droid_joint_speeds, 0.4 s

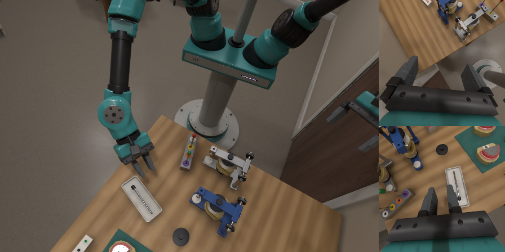R joints 4 54 82 -129 -30 -109, 825 -117 118, 40 63 -67, 85 -53 1, 23. L joints 6 13 103 10 34 108, 597 366 305, 51 -33 -80, -75 -63 -21, 94. Camera 1040 14 760, -54 -8 -84, -33 94 12

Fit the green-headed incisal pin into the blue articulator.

[-0.31, -0.33, 0.78, 1.40, 0.39, -1.09, 0.75, 0.00, 0.00, 0.00, 0.00, 0.00, 0.00, 0.00]
